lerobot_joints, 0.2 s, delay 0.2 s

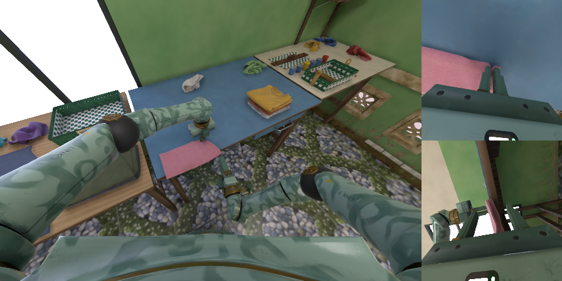R joints 51 14 -128 80 -18 -108 78, 434 -51 775, 97 25 -2, -2 0 -100, 62. L joints 74 2 -93 49 96 -85 -76, 557 42 798, 4 3 -100, 49 -87 0, 7. Torso joints 344. Base. Head 0 54. Camera 136 0 1370, 58 0 -81, 0 -100 0
{"right_j1.pos": 51.1, "right_j2.pos": 14.5, "right_j3.pos": -128.0, "right_j4.pos": 80.5, "right_j5.pos": -17.5, "right_j6.pos": -108.3, "right_j7.pos": 77.7, "right_grip.pos": 57, "left_j1.pos": 73.7, "left_j2.pos": 2.5, "left_j3.pos": -92.7, "left_j4.pos": 49.0, "left_j5.pos": 96.3, "left_j6.pos": -85.4, "left_j7.pos": -75.5, "left_grip.pos": 7, "t1.pos": 344.0, "forward.pos": 0.0, "left.pos": 0.0, "turn_left.pos": 0.0, "pan.pos": 0.0, "tilt.pos": 54.4}

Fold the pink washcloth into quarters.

{"right_j1.pos": 52.2, "right_j2.pos": 12.7, "right_j3.pos": -127.6, "right_j4.pos": 77.5, "right_j5.pos": -17.3, "right_j6.pos": -105.4, "right_j7.pos": 77.4, "right_grip.pos": 50, "left_j1.pos": 73.4, "left_j2.pos": 2.4, "left_j3.pos": -92.9, "left_j4.pos": 48.5, "left_j5.pos": 96.1, "left_j6.pos": -85.3, "left_j7.pos": -75.8, "left_grip.pos": 6, "t1.pos": 343.8, "forward.pos": 0.0, "left.pos": 0.0, "turn_left.pos": 0.0, "pan.pos": 0.0, "tilt.pos": 54.4}
